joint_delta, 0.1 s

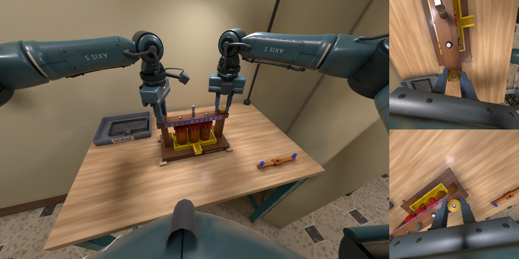R joints 110 27 -102 80 -72 90 62, 525 -137 170, 0 0 -100, -21 -98 0, 27. L joints 108 24 -97 87 -74 92 -40, 485 84 170, 0 0 -100, -98 21 0, 27. Torso joints 263. Base. Head -4 42. Camera 112 -6 438, 74 -5 -67, -7 -100 0

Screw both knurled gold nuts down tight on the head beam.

R519493467494527485775492 L490501513498489509216492 B500500500
